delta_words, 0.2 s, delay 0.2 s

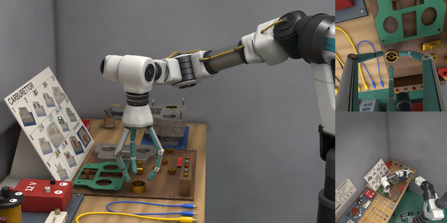R -71 597 1416, 0 100 0, 71 0 70, 54, tips 0 -33 199, 28 17 199, -30 17 200. Base. Camera 644, 1 28 96, 100 -2 0

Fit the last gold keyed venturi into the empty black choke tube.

R right 2 down 6 away 1 tipaway 0t500500500i500500500m500500500 B500500500
